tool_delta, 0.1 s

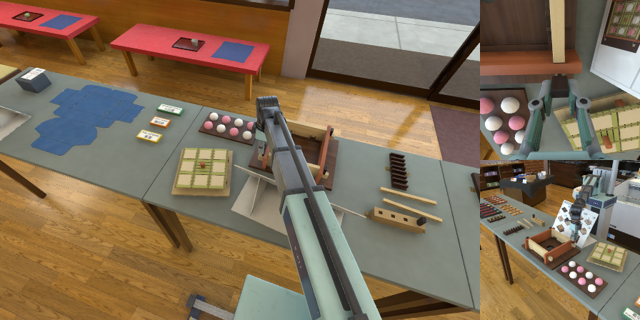R 95 763 651, 0 100 0, -33 0 -94, 21. Base. Camera 886, 0 79 61, 100 0 0

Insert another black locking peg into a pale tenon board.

R499499520500500500479 B500500500
